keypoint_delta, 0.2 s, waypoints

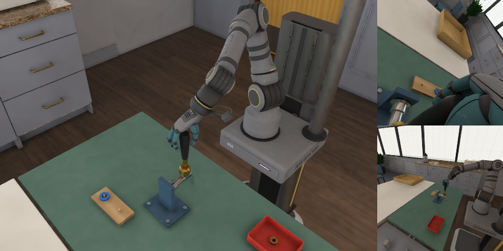R -9 675 726, 0 100 0, -94 0 -34, 36, tips 13 15 105, 20 64 106, 5 63 105. Base. Camera 899, 0 64 77, 100 0 0

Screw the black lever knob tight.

R500499500477500523522500478t500500500i500500500m500500500 B500500500
